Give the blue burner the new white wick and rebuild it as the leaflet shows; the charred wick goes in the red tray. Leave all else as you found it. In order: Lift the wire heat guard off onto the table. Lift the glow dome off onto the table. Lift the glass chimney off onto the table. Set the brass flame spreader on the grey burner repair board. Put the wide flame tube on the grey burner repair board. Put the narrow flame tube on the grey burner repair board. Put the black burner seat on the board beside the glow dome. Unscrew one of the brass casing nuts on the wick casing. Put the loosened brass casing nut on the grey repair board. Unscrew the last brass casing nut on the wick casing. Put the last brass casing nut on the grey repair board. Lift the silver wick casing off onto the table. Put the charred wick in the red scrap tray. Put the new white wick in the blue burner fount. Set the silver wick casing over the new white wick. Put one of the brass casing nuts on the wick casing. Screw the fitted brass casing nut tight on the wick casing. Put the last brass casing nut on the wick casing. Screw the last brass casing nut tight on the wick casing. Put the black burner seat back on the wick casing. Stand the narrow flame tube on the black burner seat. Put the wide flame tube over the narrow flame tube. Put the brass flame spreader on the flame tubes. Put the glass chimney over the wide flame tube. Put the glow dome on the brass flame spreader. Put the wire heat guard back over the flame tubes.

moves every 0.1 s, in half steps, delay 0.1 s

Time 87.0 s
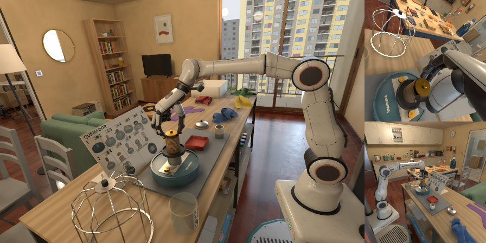C524 R479595434500600500404500472052t521529676i533602678m509602677r486557592l470556583e602536404

Rt500506499i500496499m500497499r500501496l501501497
hold
Rr500501498l500501498
Ri500497500m500497500l500500499
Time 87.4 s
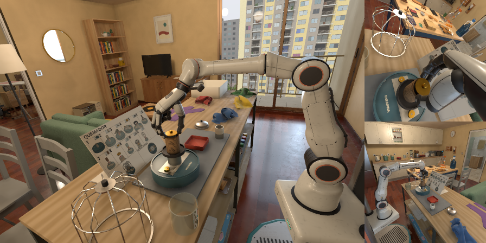C524 R479595434500600500404500472049t521530676i534600678m509601677r486558587l469557579e602536404

hold
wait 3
R501484501
R503466503
R513454509501496501500t501506499i499496499m500497499r500501499
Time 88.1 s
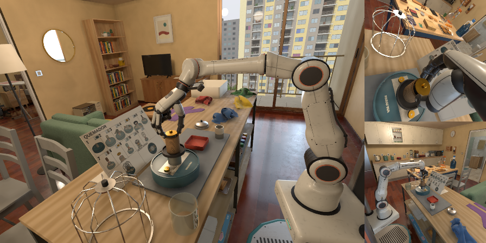C524 R479594434500600500404500472048t521531676i534600678m509600678r486558587l469557579e602536404

R531456520500490500500t501507499r500501498l501500499
R554476538500480500500t501508499i499495499m500496499r500501498l501501498
R572500554500472500500t500509499r499501497l500501498
R575522557499470499500t500510499i500495499m500496499l500501498
